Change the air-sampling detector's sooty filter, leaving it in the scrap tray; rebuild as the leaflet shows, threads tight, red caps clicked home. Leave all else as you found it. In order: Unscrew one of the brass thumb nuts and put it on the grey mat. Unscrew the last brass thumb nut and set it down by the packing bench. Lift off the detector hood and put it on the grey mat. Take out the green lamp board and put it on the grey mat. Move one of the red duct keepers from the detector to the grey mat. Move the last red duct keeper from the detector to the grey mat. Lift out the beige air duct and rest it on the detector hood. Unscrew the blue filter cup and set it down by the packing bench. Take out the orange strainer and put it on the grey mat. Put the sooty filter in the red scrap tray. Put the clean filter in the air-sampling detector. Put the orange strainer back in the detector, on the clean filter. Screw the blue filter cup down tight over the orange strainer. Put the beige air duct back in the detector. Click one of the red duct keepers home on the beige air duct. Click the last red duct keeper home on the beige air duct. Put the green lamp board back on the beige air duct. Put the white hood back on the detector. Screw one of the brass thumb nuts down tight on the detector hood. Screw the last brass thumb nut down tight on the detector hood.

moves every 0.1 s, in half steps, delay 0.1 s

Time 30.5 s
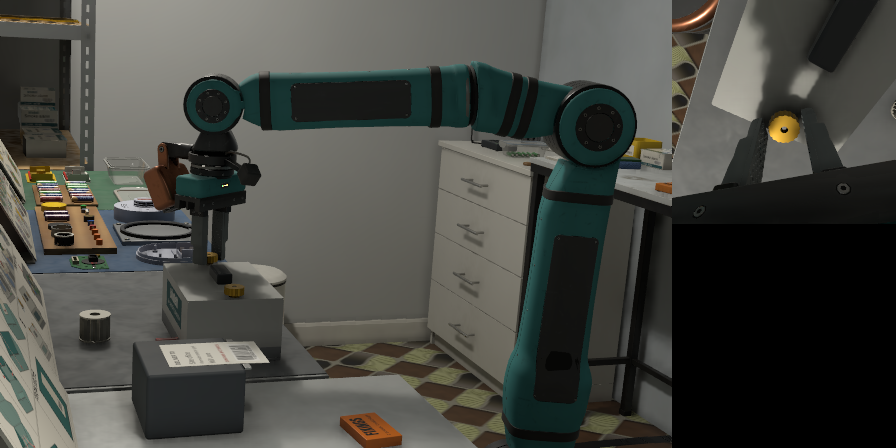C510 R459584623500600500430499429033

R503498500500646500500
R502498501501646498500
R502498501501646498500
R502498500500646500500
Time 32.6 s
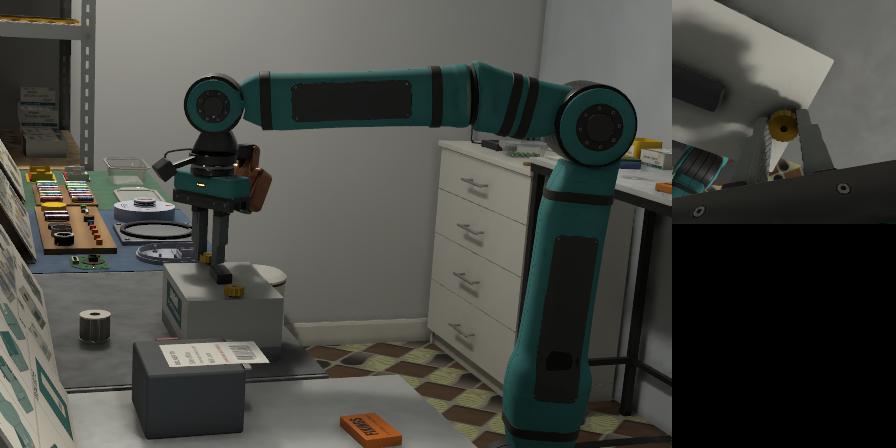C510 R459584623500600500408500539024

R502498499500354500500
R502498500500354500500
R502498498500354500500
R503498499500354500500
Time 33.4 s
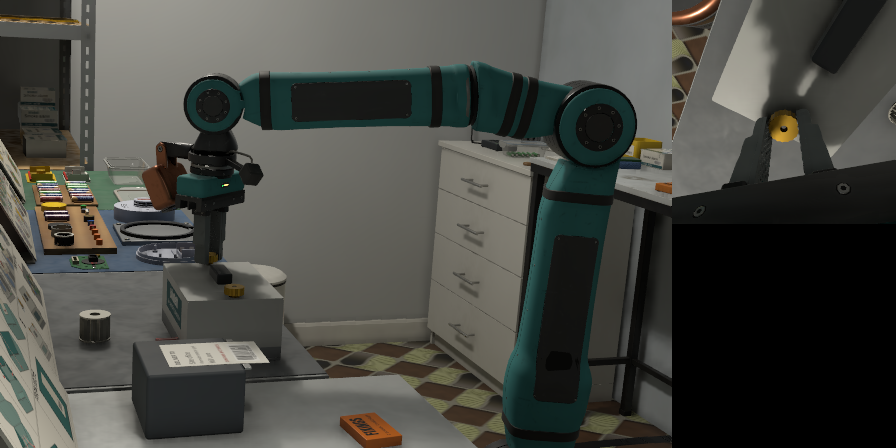C510 R458584623500600500470500405024

R504498499500352500500
R504498500502354500500
R504498501500354500500
R503498499500354500500
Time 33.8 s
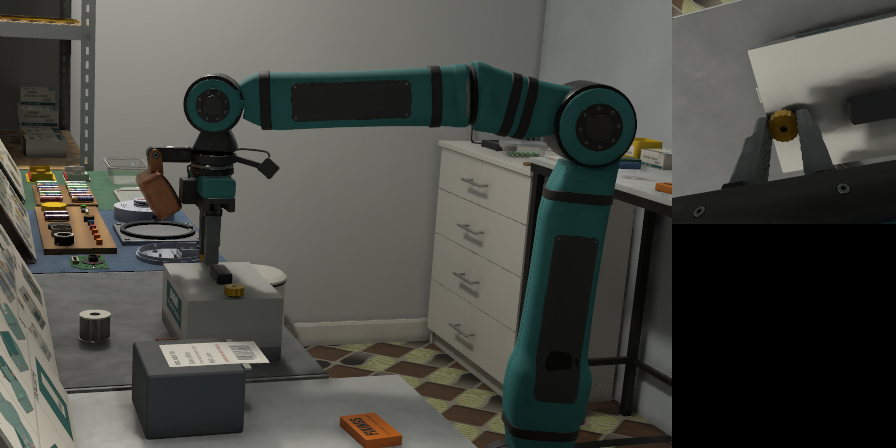C510 R458584623500600500551500414024

R503498500500354500500
R503498500501354499500
R503498501500354500500
R503498501500352500500
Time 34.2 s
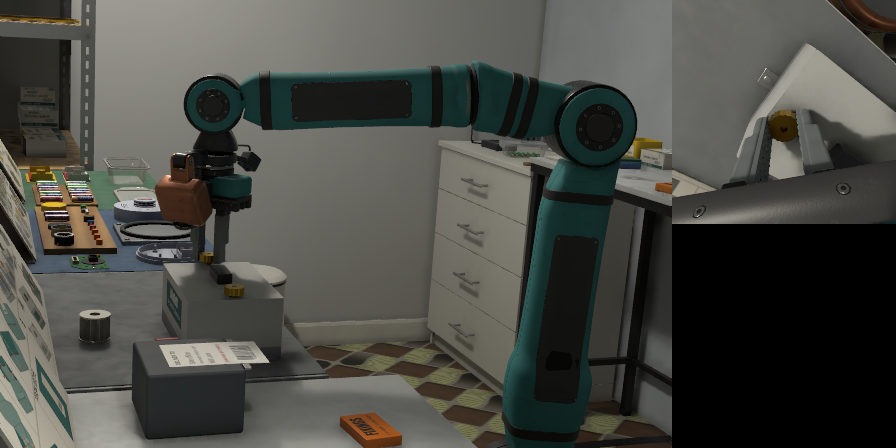C510 R459584623500600500598500480024

R502498500500352500500
R502498500502354500500
R502498501502354501500
R503498499500354500500
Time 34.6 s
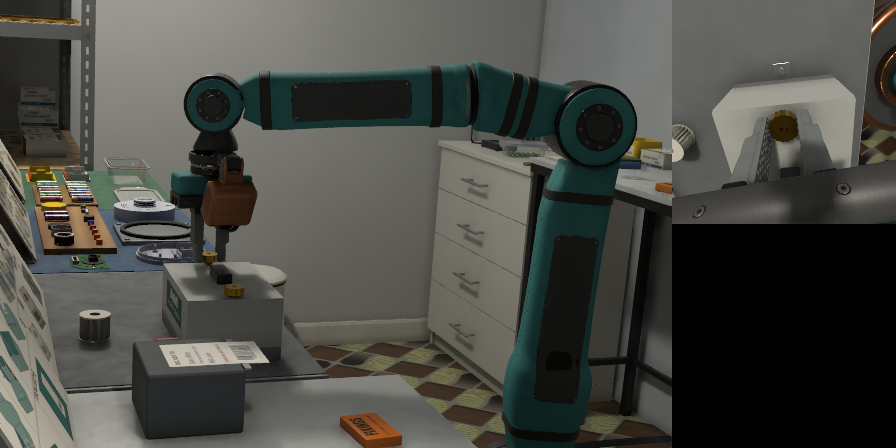C510 R459584623500600500581500559024

R503498500500360500500
R503498500500400500500
R502498499500444500500
hold
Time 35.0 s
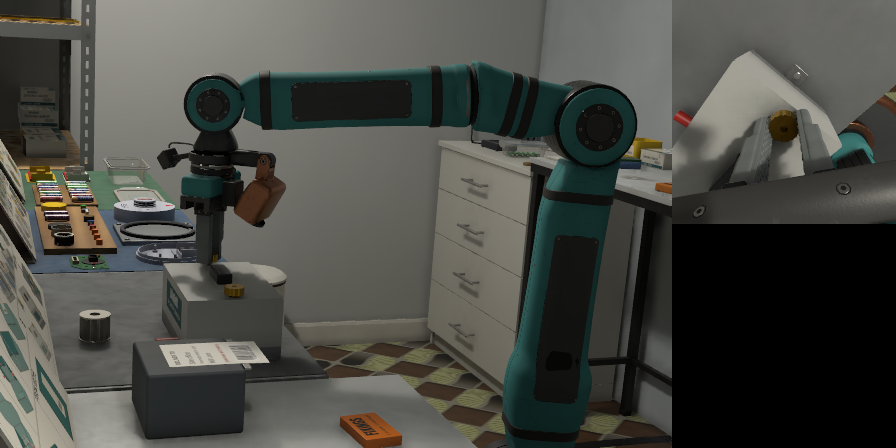C510 R459584623500600500522500597024

R502498500
hold
hold
R502498500500544500510
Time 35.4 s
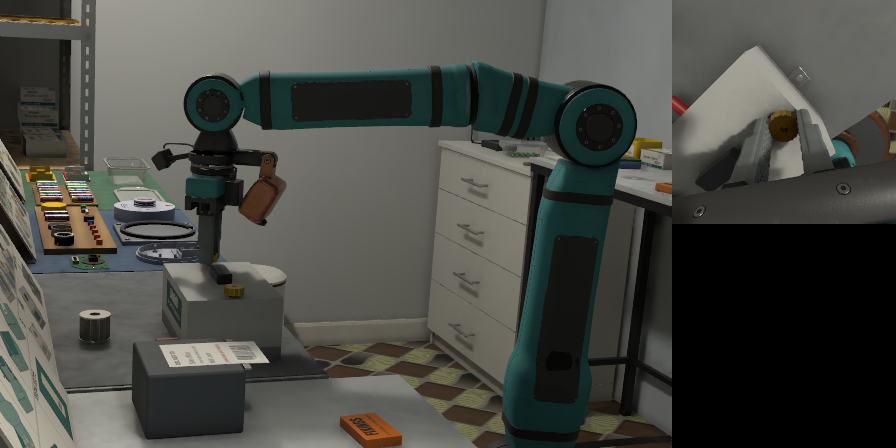C510 R459584623500600500517500598024

R502498500500588500509
R502498500500622500500
R503498501500634500500
R503498501500636500500
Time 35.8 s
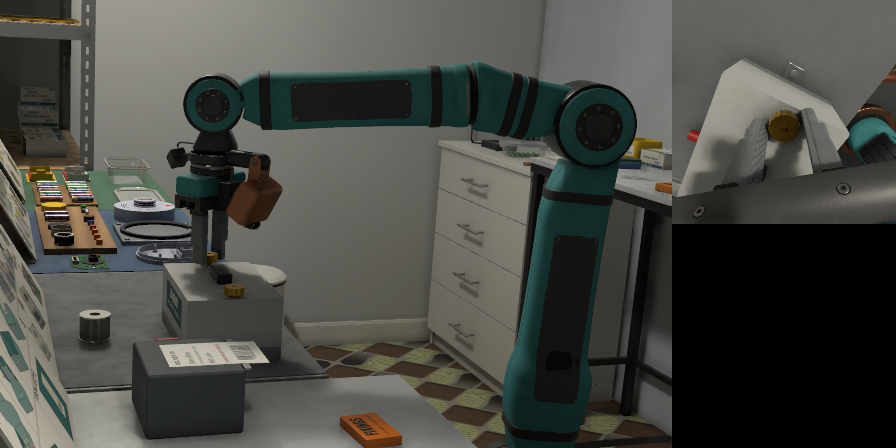C510 R459584623500600500567500574033

R503498500500636500500
R503498500500636500500
R502496501500636500500
R502496500500636502500
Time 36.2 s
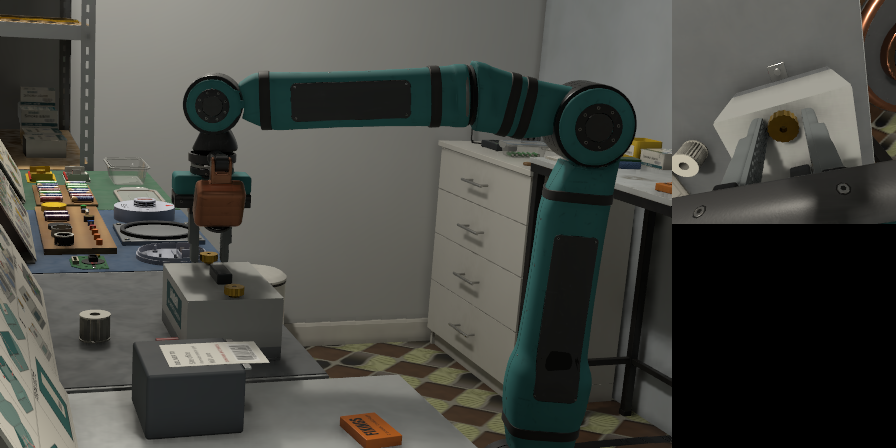C510 R459584623501600500600499505033

R502498500500636502500
R502498500500636502500
R502498499500636500500
R502498499500638500500
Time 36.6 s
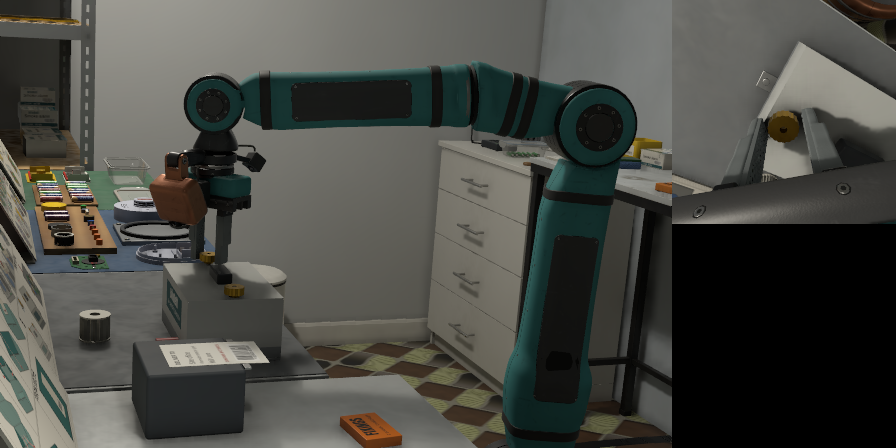C510 R459584623500600500575500434033

R503498500500638500500
R503498500500636500500
R502498501502628501500
R502498501502592501500
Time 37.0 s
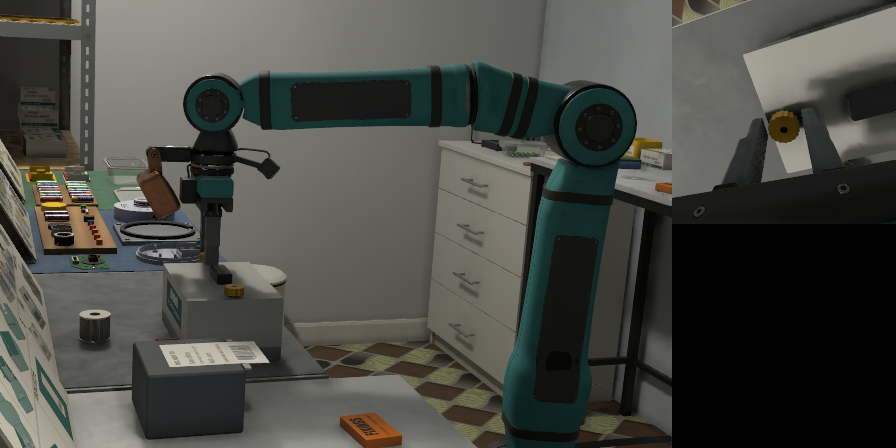C510 R459584623500600500507500400033

R502498500500552500500
hold
hold
hold
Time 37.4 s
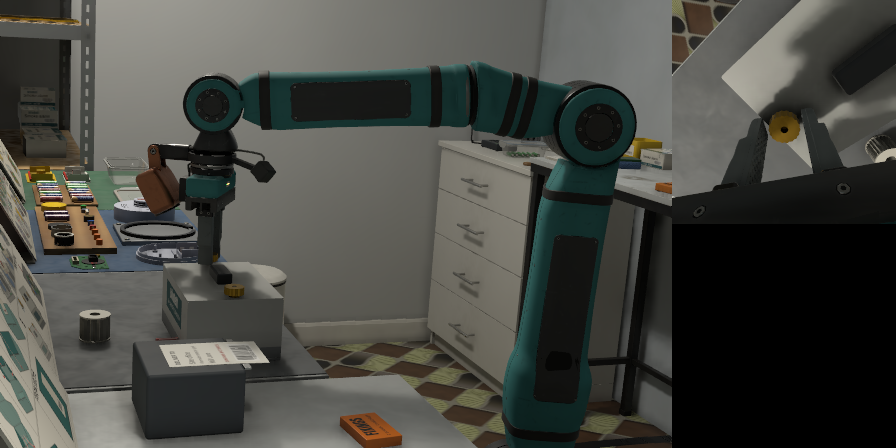C510 R459584623501600500484500401033

hold
R502498500500456502486
R502498500500414502500
R502496500500378500500
R502496500500368500500
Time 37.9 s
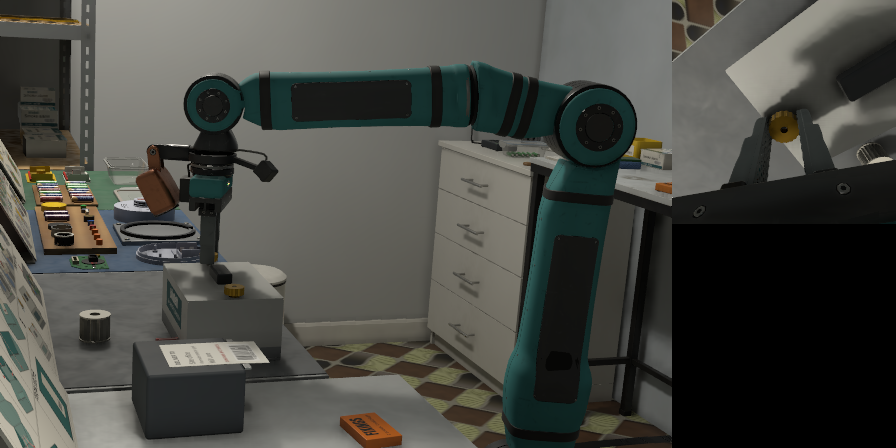C510 R459584623500600500512500401025

R502496500500364500500
R503496499500364500494
R503496499500364500500
R501496499500364500500
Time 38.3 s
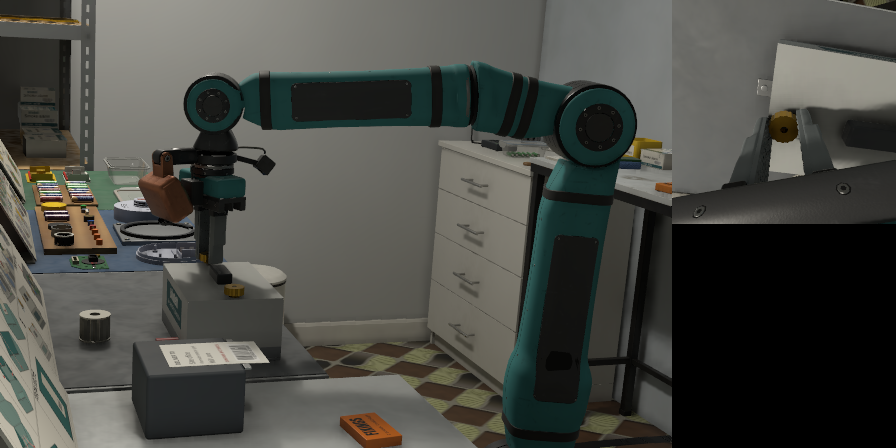C510 R459584623500600500578500437024

R502496499500364500500
R502496499500364500500
R502494500500364500500
R502494500500364500500
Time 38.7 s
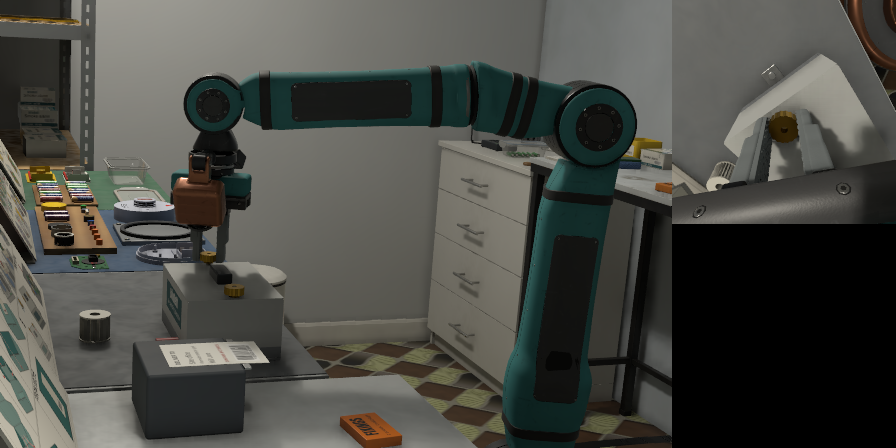C510 R459584623500600500600500509024

R502494498500364500500
R503494499500364500500
R503496499500364500500
R503496500500370500500
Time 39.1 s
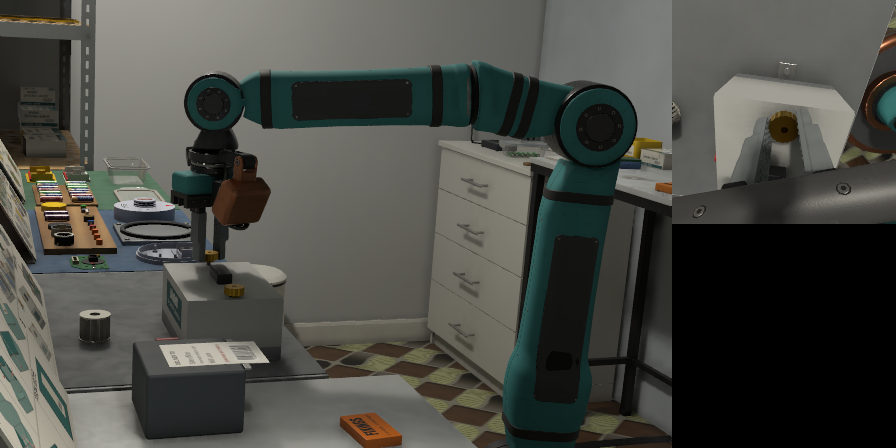C510 R459583623500600500564500576024

R503496501500406500500
R502496499
hold
hold
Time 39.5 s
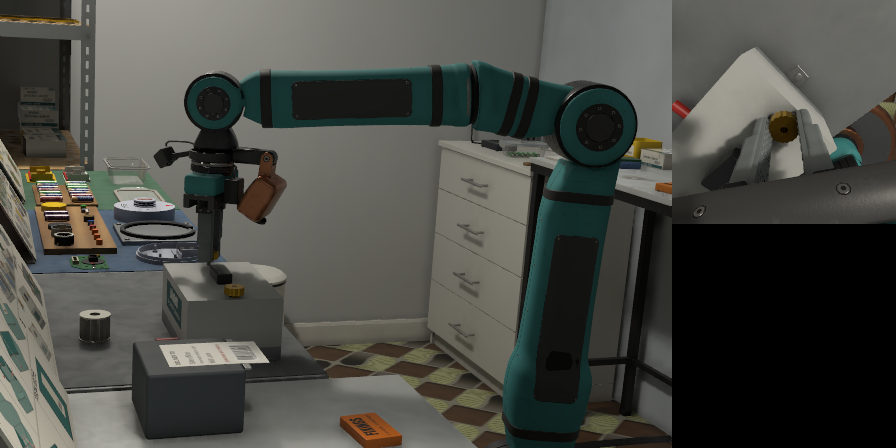C510 R459583623500600500520500598024

hold
hold
R502480500500500500490
R502460500500502500500
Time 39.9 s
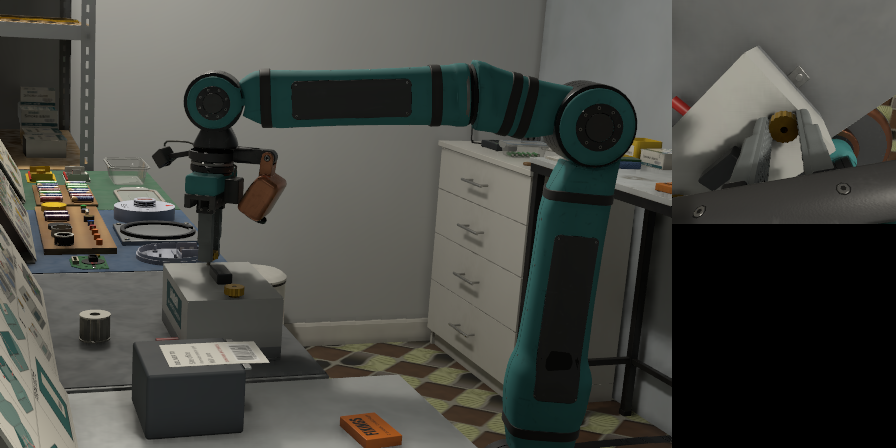C510 R459583623500600500519500598024

R498438498500516500500
R491432496500534500500
R480446492500562500500
R470470489500586500500
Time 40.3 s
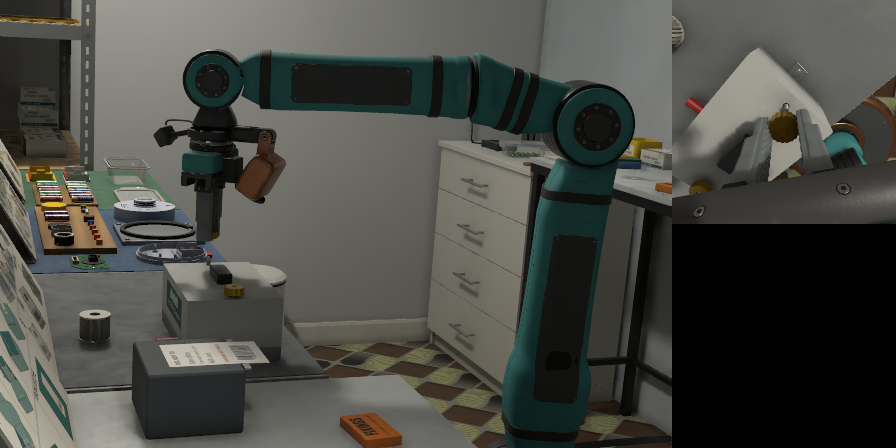C510 R457573622500600500535500594024

R464490488500604500500
R461496486500614500500
R460498487500618500500
R460496487500622500500
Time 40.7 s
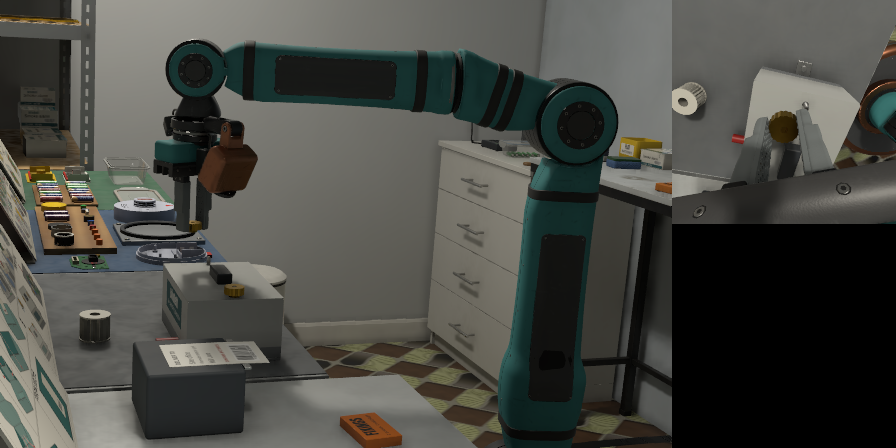C510 R451572620500600500583500556024

R459498486499622502500
R460498486499622502500
R460498486500622502500
R461498485500622500500
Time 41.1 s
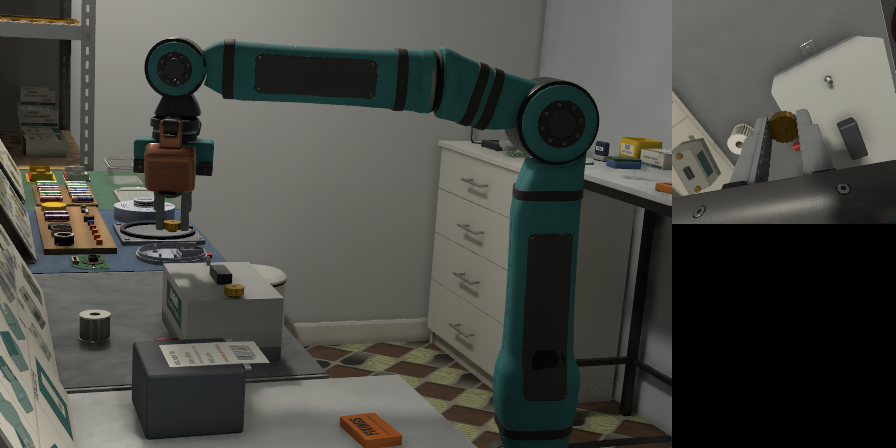C510 R444572618500600500599500490024

R458498486500622500500
R458500485500622500500
R460508486501622502500
R461524486501618502500
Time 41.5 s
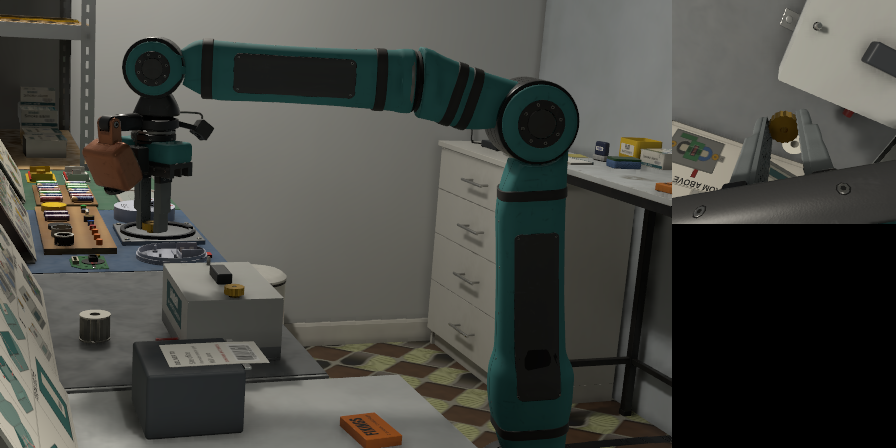C510 R436572616501600500570499428024

R467560488501604501500
R474594489500582500500
R483618494499552502500
R492622497499526502500
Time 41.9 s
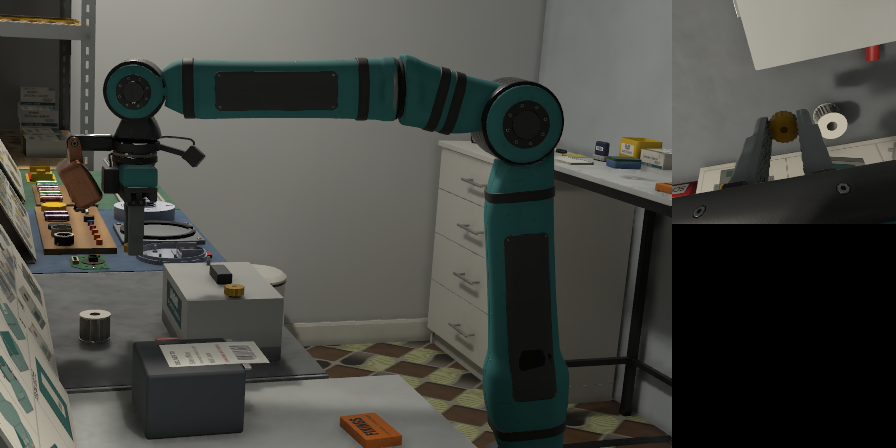C510 R431585614501600500526500403024

R500610500
R504592499
R502570498
R502550500
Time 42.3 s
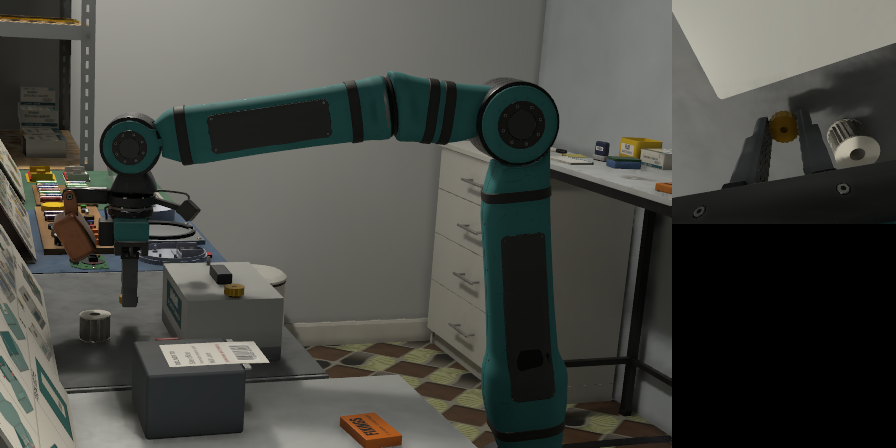C510 R431602614500600500522500402024

R502532500
R502520500
hold
hold
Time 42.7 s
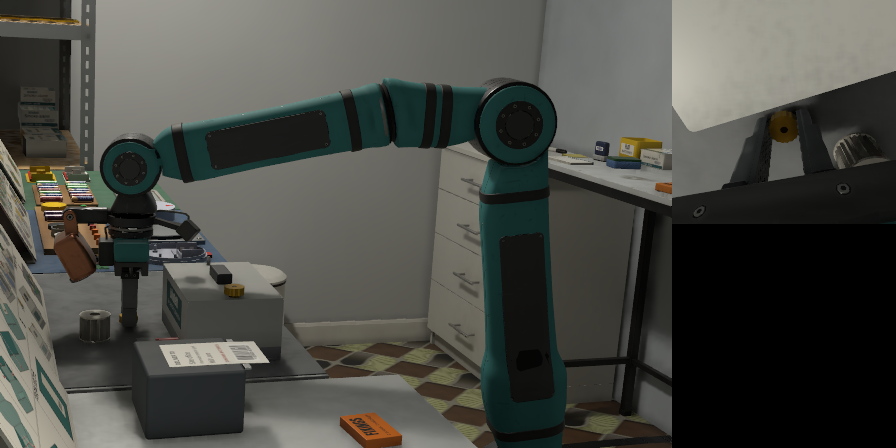C510 R431607614500600500522500402024

hold
hold
R502498500500500500512
hold
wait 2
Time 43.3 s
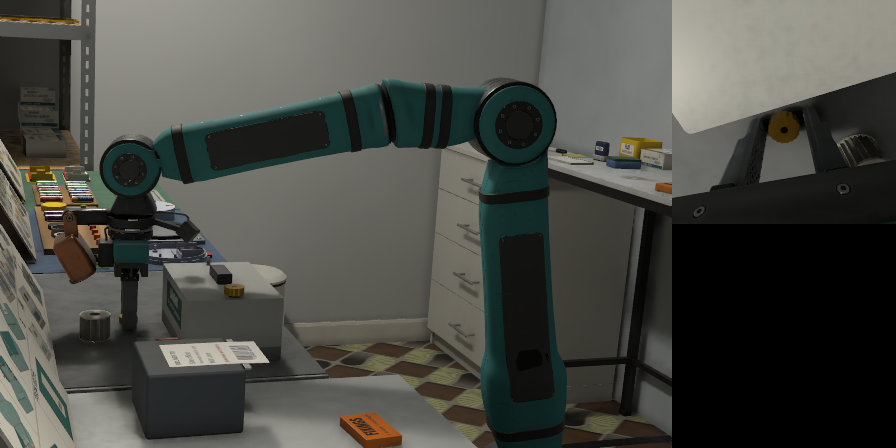C510 R431607614500600500522500402036

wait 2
R502480498
R502458498
R502426500
R502400498500502500500
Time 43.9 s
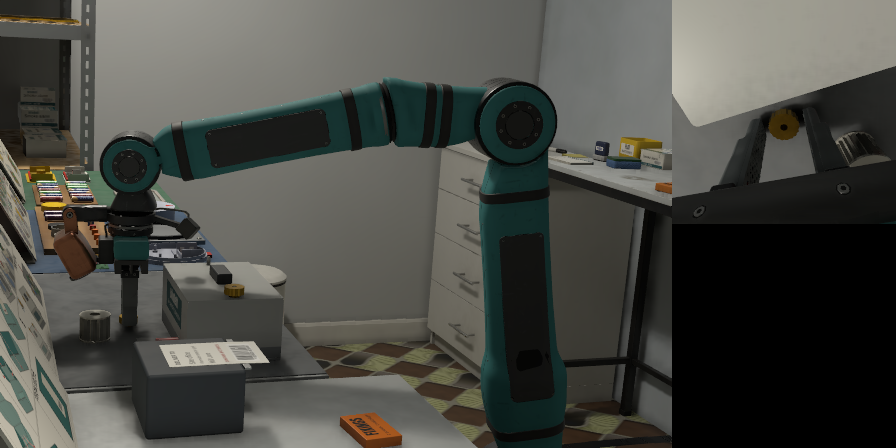C510 R431603614500600500522500402036

R507380495500514500500
R517372487500530500500
R533388476500560500500
R548414465500588500500
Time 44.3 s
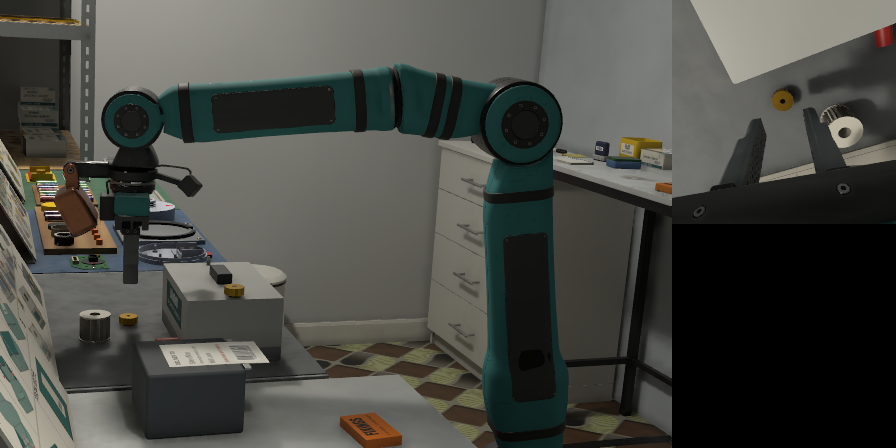C510 R432585613500600500512500401036

R557450458500608500500
R561474454500616500500
R563490453500618500500
R563496453499618498500
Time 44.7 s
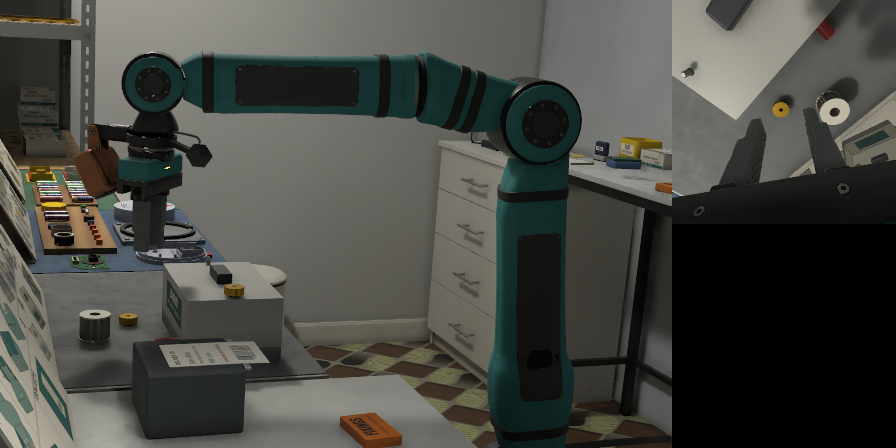C510 R441576606500600500455500411036

R563498454499618498500
R562498453500620500500
R563498453500620500500
R563498453500620500500
